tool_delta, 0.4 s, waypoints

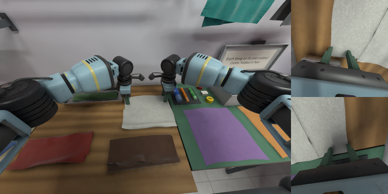R 113 416 414, 0 100 -1, -6 1 100, 43. L -101 416 397, -1 100 0, 8 0 -100, 44. Base. Head -5 45. Camera 1210, 0 71 71, 100 0 0

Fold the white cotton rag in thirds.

R500500501500500500495 L500500504498500500493 B500500500
